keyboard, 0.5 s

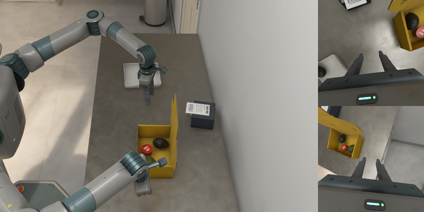R 5 1130 765, 17 91 37, 18 34 -92, 40. L 3 1200 1309, 8 100 2, -24 4 -97, 61. Base. Camera 1316, 3 69 72, 100 -4 0

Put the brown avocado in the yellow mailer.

L> a3 f2 w148 k1 q10 j2
